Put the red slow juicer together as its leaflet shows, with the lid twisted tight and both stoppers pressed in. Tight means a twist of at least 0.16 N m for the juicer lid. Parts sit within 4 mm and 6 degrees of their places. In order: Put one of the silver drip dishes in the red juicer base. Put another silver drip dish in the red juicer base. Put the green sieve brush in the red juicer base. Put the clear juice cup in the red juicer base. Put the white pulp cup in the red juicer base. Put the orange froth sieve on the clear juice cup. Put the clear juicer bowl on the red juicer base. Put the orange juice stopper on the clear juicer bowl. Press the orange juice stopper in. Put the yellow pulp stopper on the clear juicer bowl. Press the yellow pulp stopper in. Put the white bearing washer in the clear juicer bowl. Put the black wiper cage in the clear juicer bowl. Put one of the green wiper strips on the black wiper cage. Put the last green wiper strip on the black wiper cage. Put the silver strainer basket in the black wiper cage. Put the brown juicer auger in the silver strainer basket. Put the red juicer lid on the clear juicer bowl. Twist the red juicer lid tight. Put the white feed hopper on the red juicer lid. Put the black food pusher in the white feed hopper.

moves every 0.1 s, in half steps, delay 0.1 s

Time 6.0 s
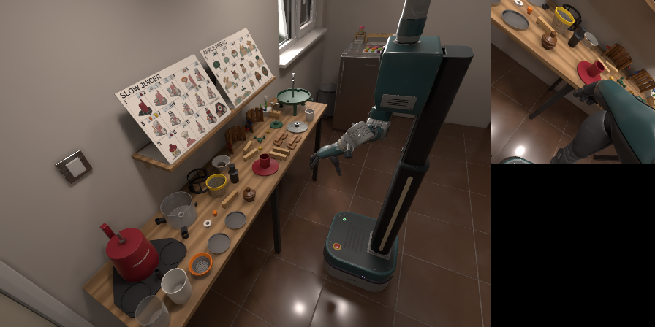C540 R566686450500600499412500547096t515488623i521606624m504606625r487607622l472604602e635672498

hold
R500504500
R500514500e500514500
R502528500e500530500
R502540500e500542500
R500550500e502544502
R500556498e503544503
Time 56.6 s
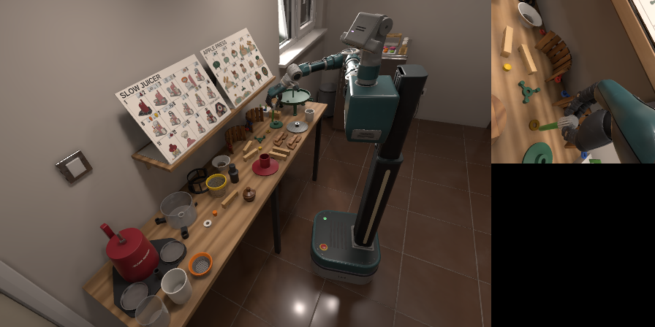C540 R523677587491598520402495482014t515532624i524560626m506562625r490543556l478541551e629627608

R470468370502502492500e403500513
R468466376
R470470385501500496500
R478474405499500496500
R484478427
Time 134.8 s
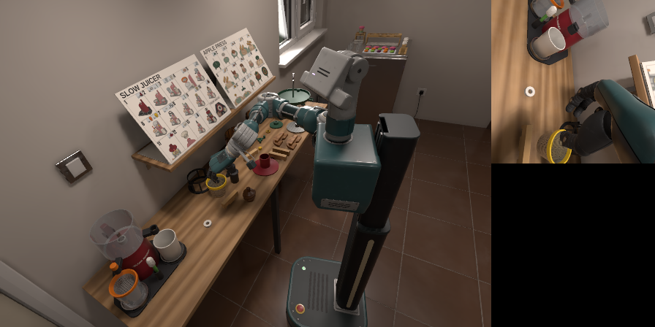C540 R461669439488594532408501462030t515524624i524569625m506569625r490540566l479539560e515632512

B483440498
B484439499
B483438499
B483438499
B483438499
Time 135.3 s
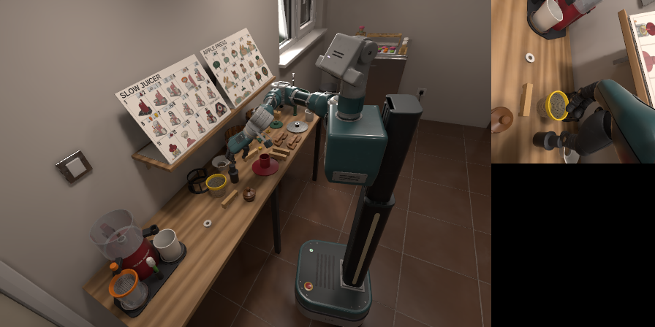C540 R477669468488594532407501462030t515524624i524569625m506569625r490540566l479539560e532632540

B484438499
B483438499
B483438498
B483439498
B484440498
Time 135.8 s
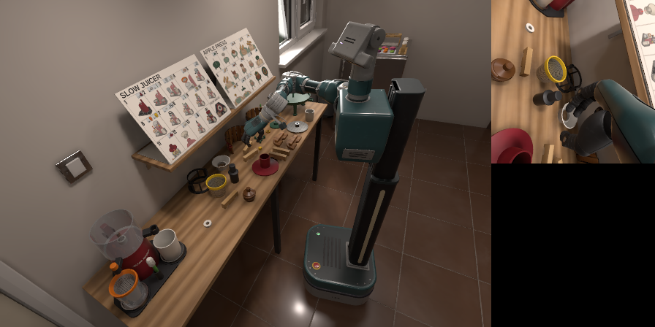C540 R495669496488594532407501463030t515524624i524569625m506569625r490540566l479539560e550632568

B485441499
B485442499
B485444499
B485447499
B486449499
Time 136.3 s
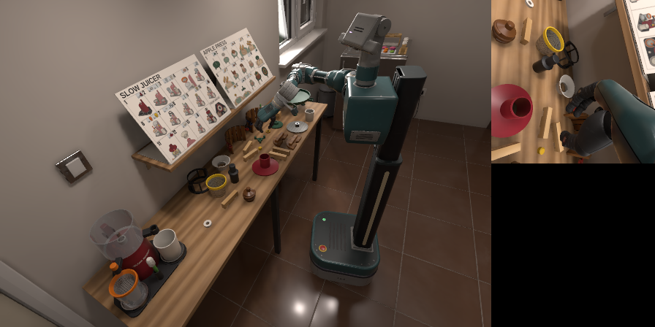C540 R510669523489594532407501463030t515524624i524569625m506569625r490540566l479539560e565632594

B487451499
B487453499
B488455499
B489458499
B490461499
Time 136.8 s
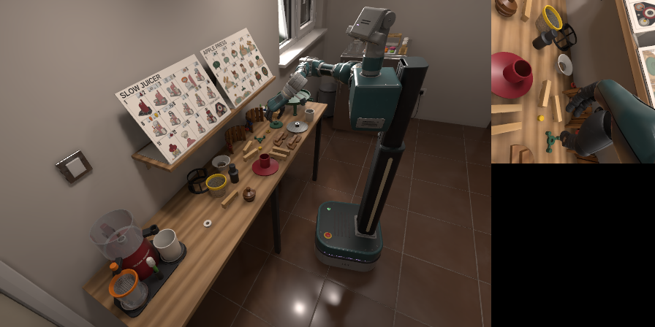C540 R523669544489594532407501464030t515524624i524569625m506569625r490540566l479539560e579632615

B490465500
B491468500
B492472500
B493475499
B494479499
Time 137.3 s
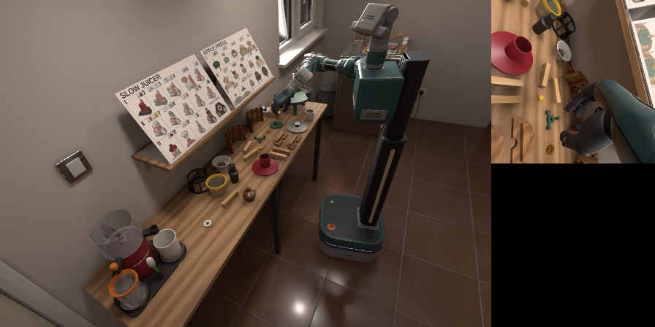C540 R532669558489594532407501464030t515524624i524569625m506569625r490540566l479539560e587632629

B496482499
B497486500
B497489500
B498493500
hold
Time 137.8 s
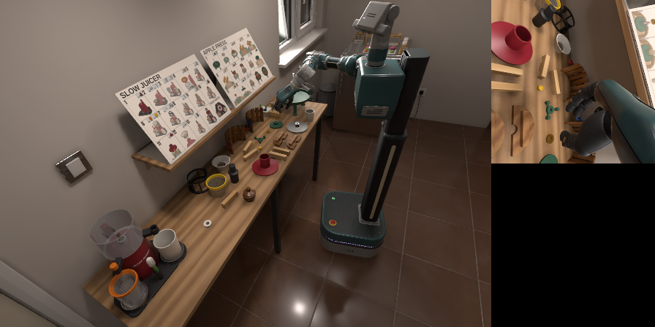C540 R536669564489594532407501464030t515524624i524569625m506569625r490540566l479539560e591632636

hold
hold
hold
hold
R504500517498504500500
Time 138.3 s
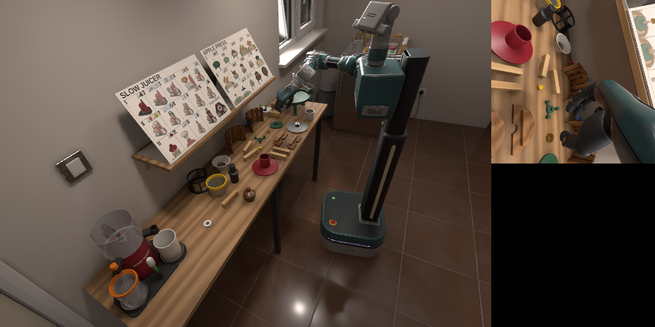C540 R535669564489594532407501464030t515524624i524569625m506569625r490540566l479539560e591631636

R507502541496508501500
R511504568494514501500
R515504587492518500500t500499500i500502500m500502500
R519506609491524502500
R523508626489526504500t500497500i500503500m500503500
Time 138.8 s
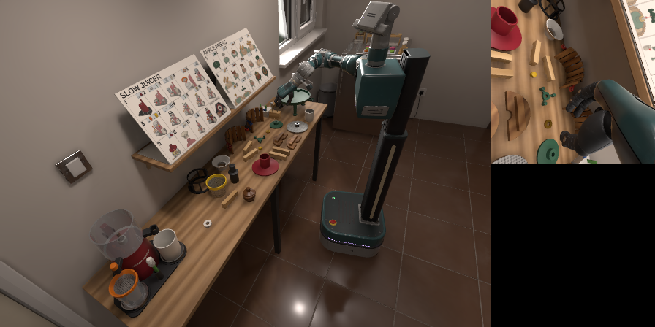C540 R538670583492596527403499477032t515523624i524570625m506571625r490540566l479539560e609633646

R530512634489528504500t500498500e642490542
R532514634488528506500t500497500i500503500m500502500
R532514632488530506500
R528514633488530506500t500497500i500502500m500502500
R521512636488530506500i500502500m500502500
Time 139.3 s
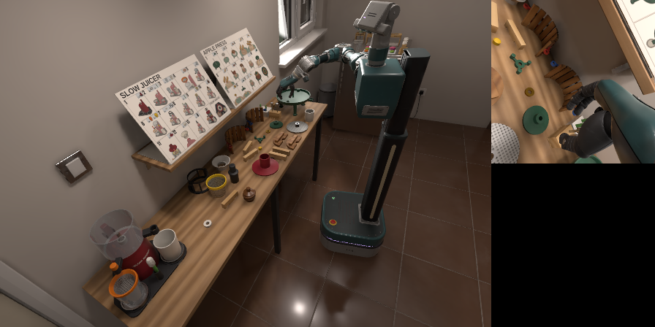C540 R545674617494598519400494502039t515520624i524574625m506574625r490540566l479539560e643630652

R515512636489528504500m500502500
R508510637489528504500
R504510636487530503500
R502514636487530501500
R501516635487530501500
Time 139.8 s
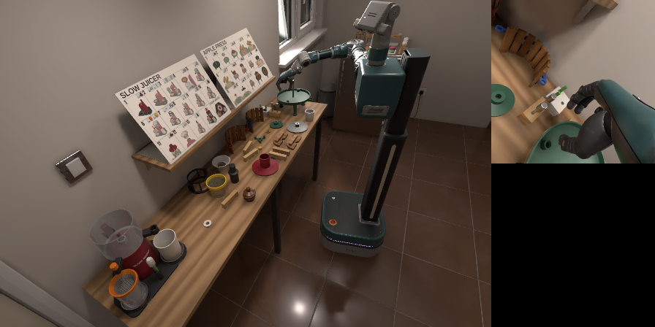C540 R547677652496600508404493529042t515518624i524575626m506576625r490540566l479539560e655627651

R499520635487530503500
R499524635487530503500
R501532631487530505500
R502540630488530506500e464512504
R505552626488532506500e454512504
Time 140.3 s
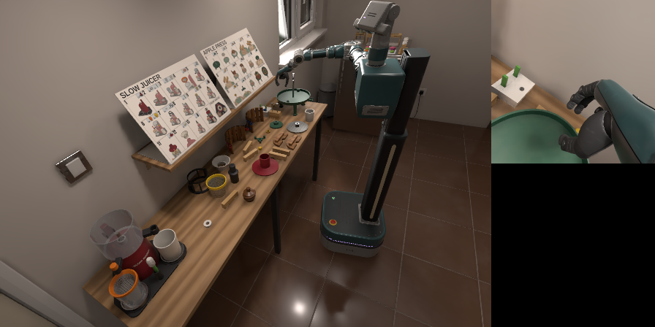C540 R546685687494600497415496553042t515518624i524575626m506576625r490540566l479539560e650630652

R504558618488532506500e444520502
R506574600490532506500e443534500
R507588577493530505500e442540495
R506586548495524503500
R501572521496516501500
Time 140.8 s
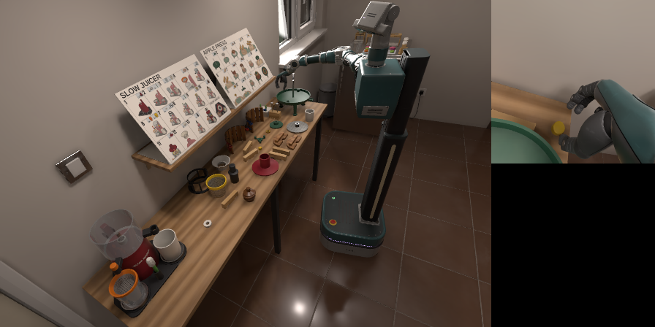C540 R548704711488599490432499573042t515518624i524575626m506576625r490540566l479539560e637637652

R499556504498510502500
R498540498500506500500
R499520496
hold
R501498494500500500500
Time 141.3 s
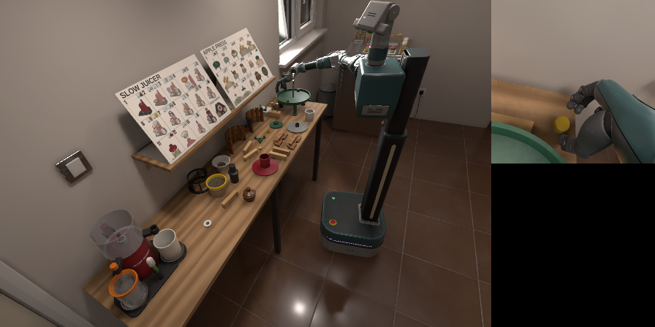C540 R547713712487599490436500577042t515518624i524575626m506576625r490540566l479539560e633641651

hold
R499500496
R495510497
R493524496
R495528497
R499526496
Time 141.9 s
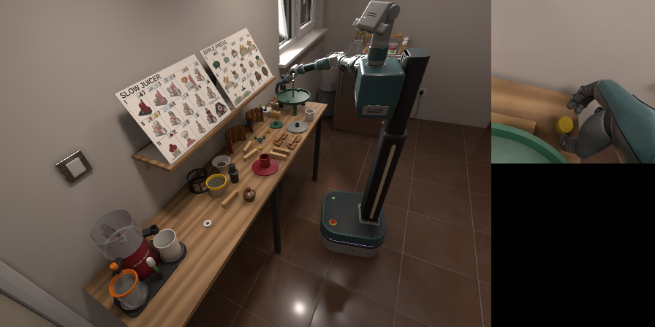C540 R546718712488599489436500577042t515518624i524575626m506576625r490540566l479539560e630643650

R501518496
R501514496
R501506496
hold
hold
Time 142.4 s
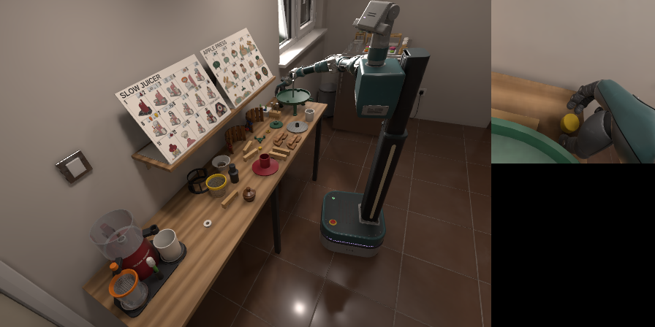C540 R546721712487599489436500577042t515518624i524575625m506576625r490540566l479539560e628645649

hold
hold
hold
R501494494
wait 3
Rt500503500i499497500m500497500
Rt500505500i499495500m500495500
Ri500495500m500495500
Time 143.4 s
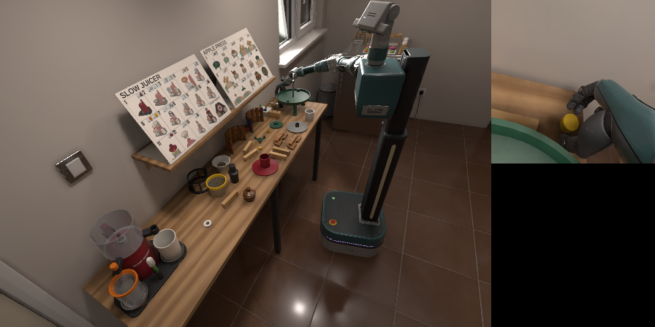C540 R546721712487599489436500577037t515521624i523573626m506573625r490540566l479539560e629645649

Rt500504500i500495500m500495500
Rt500503500i500495500m500495500
Rt500503500i500495500m500495500
Rt500504500i500494500m500495500
Rt500504500i500494500m500495500
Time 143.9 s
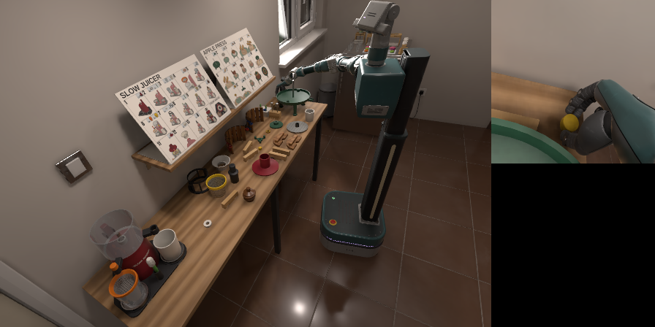C540 R546721712487599489436500577025t515526624i524565626m506566626r490540566l479539560e629645649

Rt500499500i500494500m500500499
Rt500503499i500498499m500498499
Rt501511497i499497498m500496498r500501498l500501498
Rt501514497i499497498m500494498r500500497l501500497
Ri499496499r500500497l501501497
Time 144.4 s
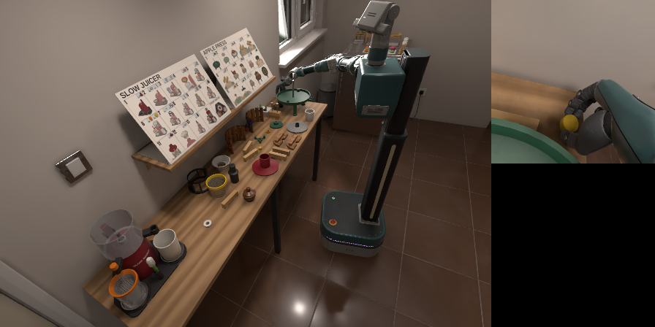C540 R546721712487599489436500577022t515527624i524563625m506564625r490540564l479539558e629645649

Rt501511498i499495499r500500497l501501497
Rr500500497
Ri499494498r500500497l500500498
Rt501511497r500500497l500500498
R503496497t501512497m500494498l500500498
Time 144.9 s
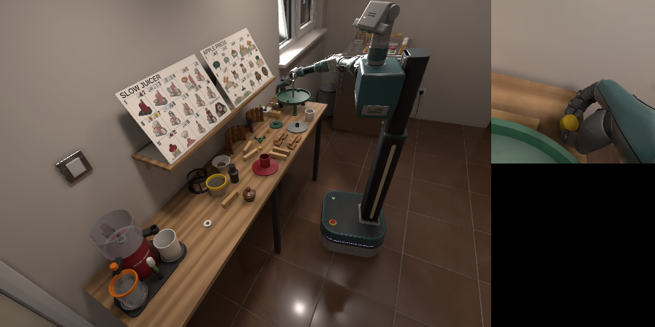C540 R546721712487599489436500577022t515527624i524562625m506564625r490540559l479540554e629645649

R503484497r500501498l500501498
R501468494500498498500r500501498
R497448493498498498500l500501499
R492434488496498499500
R484414470496498499500r499501499l500501499
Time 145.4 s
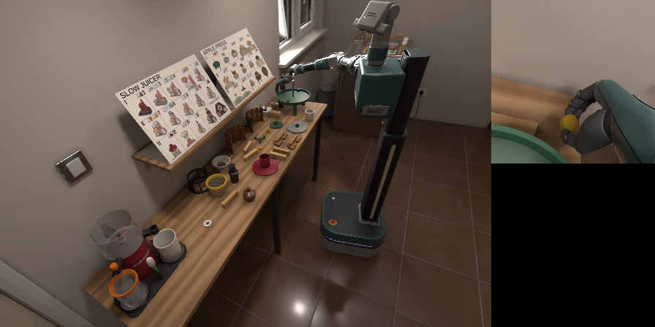C540 R545712711489599488435502576022t515527624i524562625m507564625r490541557l478541552e631641650

R479400446498496500500
R481396420e539454511
R483406400t501514496i499493498m499492497r500502499
R489424383502498500500t501515496
R493440374
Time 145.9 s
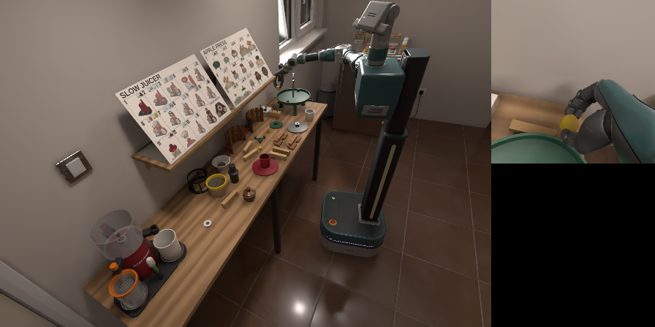C540 R540689691489599488434501575021t515527624i524562625m506564625r490543556l478542551e642631652

R499452367500498502500
R500462363497498503500
R498472360497496505500
R493484359
R482496359500500502500
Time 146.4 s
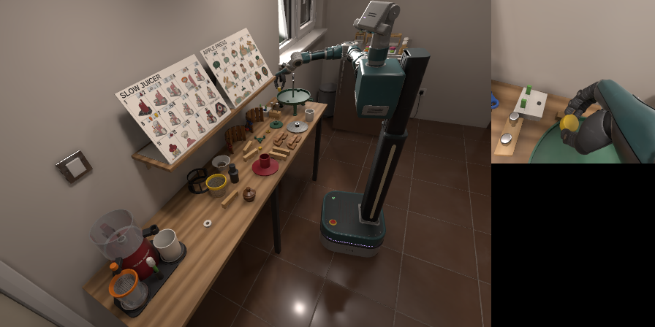C540 R540680657486598488432499574021t515527624i524562625m506564625r490543556l478542551e647629652

R470506360500502500500e444508502
R459516364500502498500
R453518369501504496500
R453524373499504496500
R455522381
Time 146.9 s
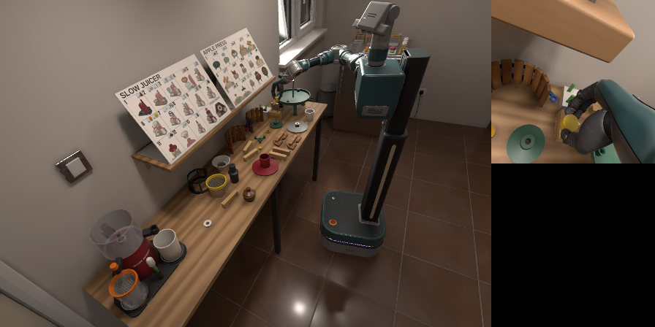C540 R530684624487598489435500576021t515527624i524562625m506564625r490543556l478542551e626634651

R465520402500502498500
R472516424e430512476
R481512447
R486506462
R495504478
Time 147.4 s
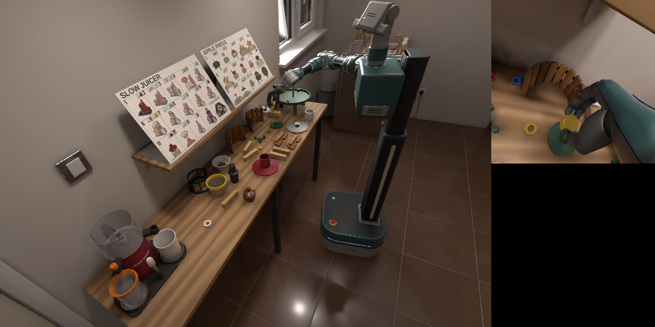C540 R523688606488599489435500576021t515527624i524562625m506564625r490543556l478542551e610638645

hold
hold
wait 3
R500502498
hold
hold
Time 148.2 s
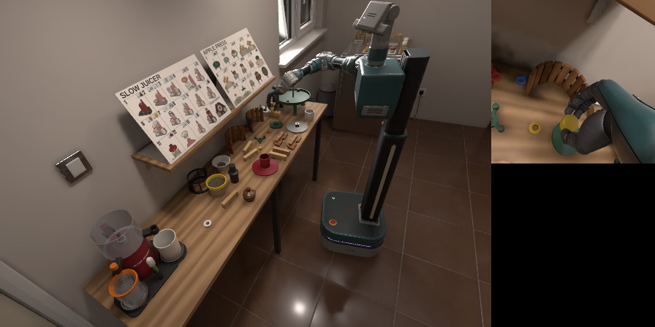C540 R523688605488599489435500576021t515527624i524562625m506564625r490543556l478542551e609638645

hold
R502498498
B501503500
B502509500
B504516500
B506522501
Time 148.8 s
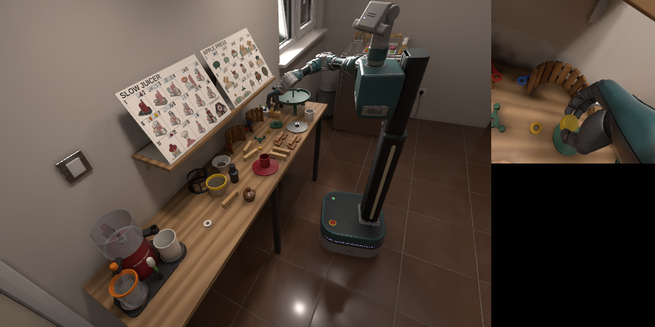C540 R521688603487599489435500576021t515527624i524562625m506564625r490543556l478542551e608638642

R499498496 B508528501
B509535501
B511541501
B512546501
B514550502
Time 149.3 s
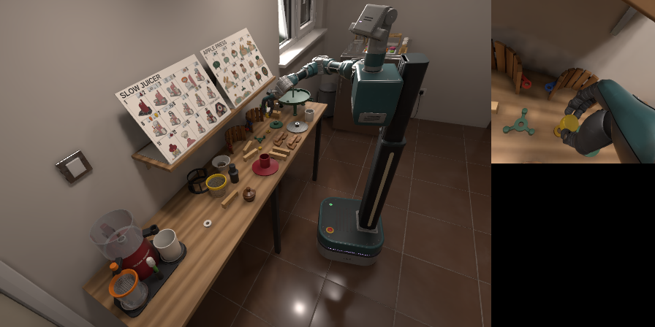C540 R511688586488599489435500576021t515527624i524562625m506564625r490543556l478542551e597638626

B515555502
B516560502
B517564501
B518567501
B519570502
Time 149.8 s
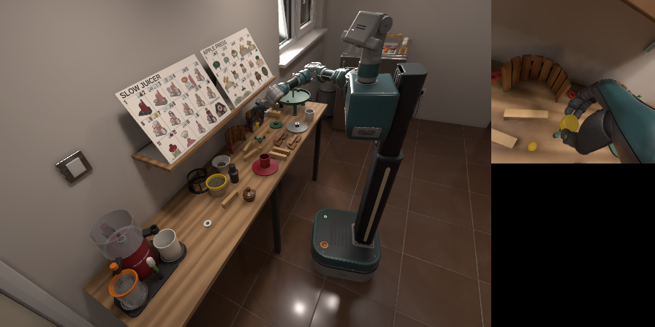C540 R494688558488599489435500576021t515527624i524562625m506564625r490543556l478542551e580638599

B519572502
B520574502
B520575502
B520576502
B520575502
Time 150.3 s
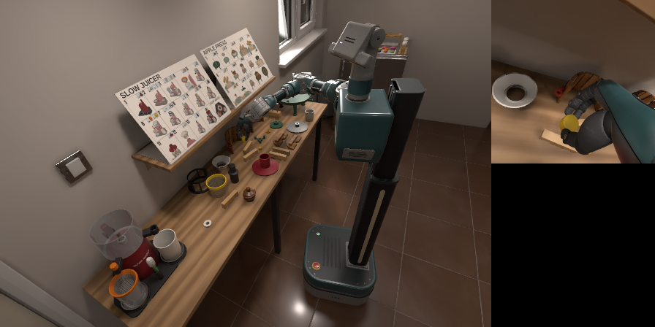C540 R473688524488599489434500575021t515527624i524562625m506564625r490543556l478542551e559638565

B520575502
B520574502
B519572502
B519570502
Rt500515496m500491496 B518567502
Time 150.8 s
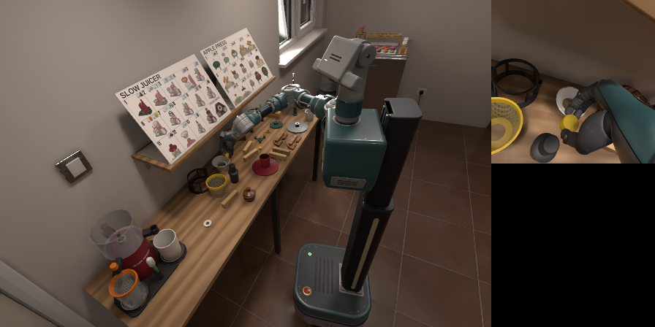C540 R453688490488599489433500575021t515527624i524562625m506564625r490543556l478542551e539638532

B517564501
B516560501
B515556502
B514551502
B512545501
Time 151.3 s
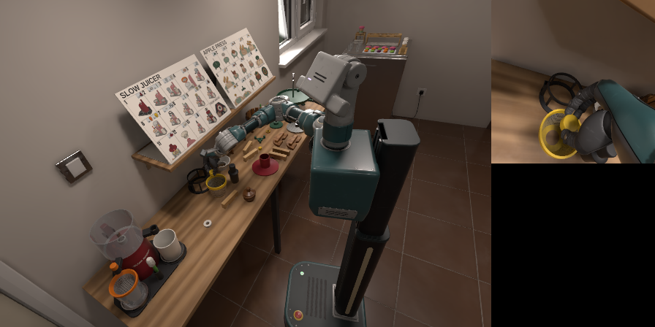C540 R437688462488599489433500574021t515527624i524562625m506564625r490543556l478542551e523638504

B511540501
B509534501
B507528501
B506522500
B504516500
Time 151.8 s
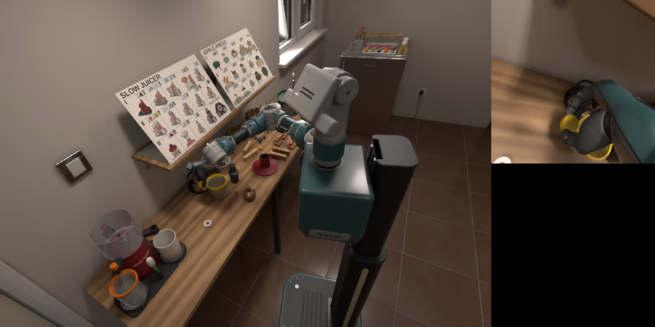C540 R428688447488599489433500574021t515527624i524562625m506564625r490543556l478542551e514638489

B502509500
hold
hold
hold
hold
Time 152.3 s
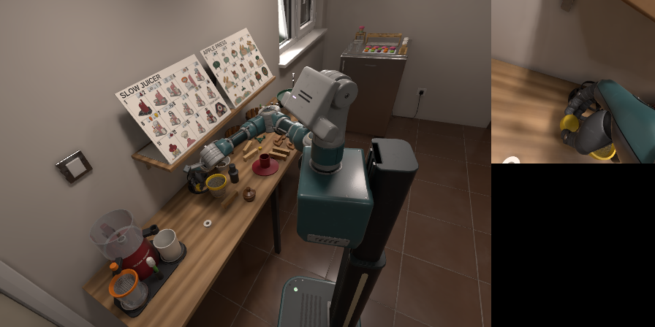C540 R427688445488599488433500574021t515527624i524562625m506564625r490543556l478542551e513638487

hold
R496496489
R492492480
R487488468500502500500
R481486459
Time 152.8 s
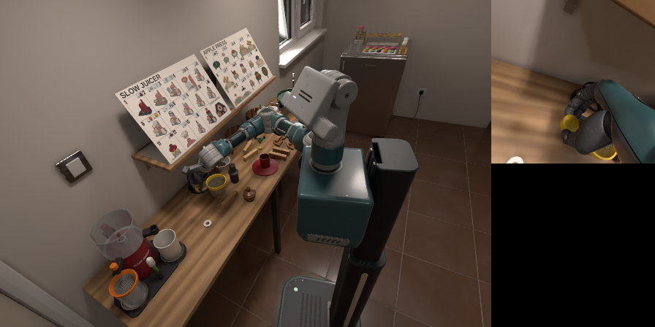C540 R425687442488599489433500574021t515527624i524562625m506564625r490543556l478542551e509639486

R472480442502502500500
R465474429502504500500
R456468414e417492442
R450464405500504500500e411486431
R447462398500504500500e413484423
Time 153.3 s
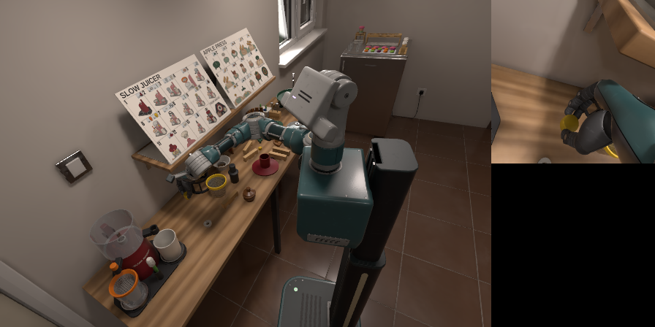C540 R415681423488599490435500576021t515527624i524562625m506564625r490543556l478542551e491638473

R447458400500504500500e418484416
R446454402502504502500e427482414
R447454406502504500500e432476409
R448456411500504500500e440472409
R453460418500504500500
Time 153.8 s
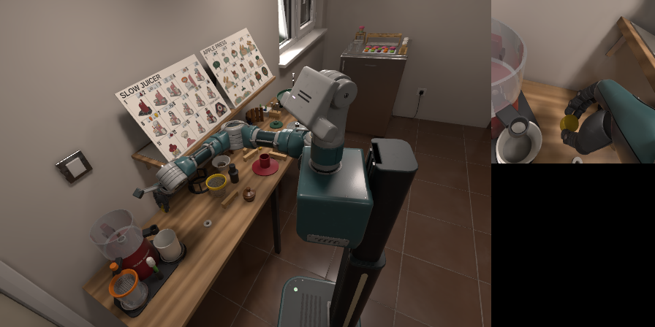C540 R401670399488599491438500579021t515527624i524562625m506564625r490543556l478542551e472632451

R462474432
R471492446502502500500
R483510467
R492518482500502500500
R497516493
